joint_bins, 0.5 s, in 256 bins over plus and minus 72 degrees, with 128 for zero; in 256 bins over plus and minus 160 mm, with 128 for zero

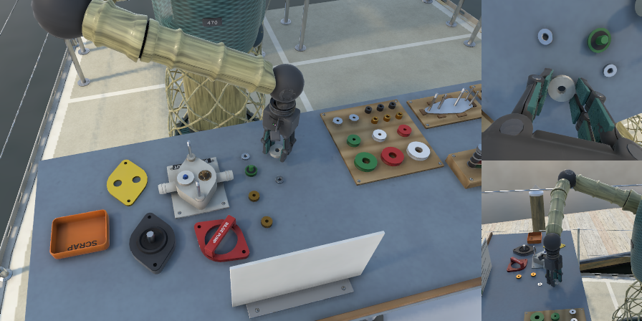R joints 110 11 66 107 105 67 -54, 612 150 41, 0 -1 -100, -61 -79 1, 40. Torso joints 597. Base. Camera 1305 -16 879, -62 6 -78, 10 100 0

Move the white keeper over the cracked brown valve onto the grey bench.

126 126 126 127 125 126 128 70 128 128 128 128
